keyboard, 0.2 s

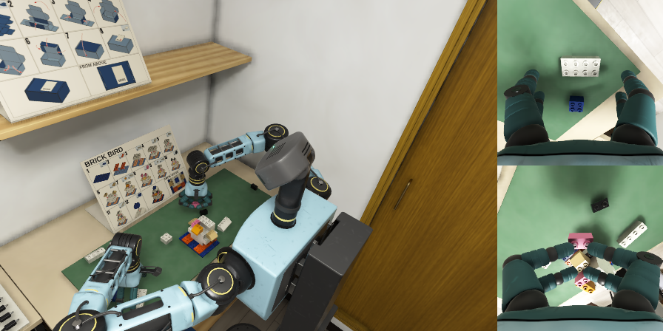R -85 920 930, -1 100 0, 99 1 11, 14, tips 19 -14 109, 19 16 109, -19 12 107, -19 -11 107. L -231 967 579, 0 100 0, 1 0 -100, 112, tips 19 66 131, 19 -66 131, -19 -66 131, -19 66 131. Base. Camera 1027, 8 59 80, 99 -14 0

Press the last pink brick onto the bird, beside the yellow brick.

R> d13 r13 s21 q8 x14
